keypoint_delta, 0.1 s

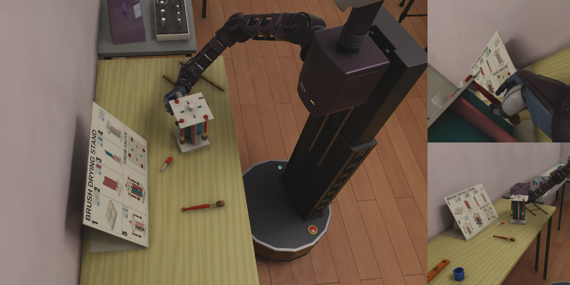R -78 1116 836, 27 4 -96, -96 -1 -27, 11, tips 13 22 104, 13 56 105, 6 37 62, -8 34 55, -18 33 49. Base. Camera 1240, 4 84 53, 100 -5 0

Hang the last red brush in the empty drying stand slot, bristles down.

R498500506496499498505499501t500499500i500500500m500500500r500501500l501500501 B500500500
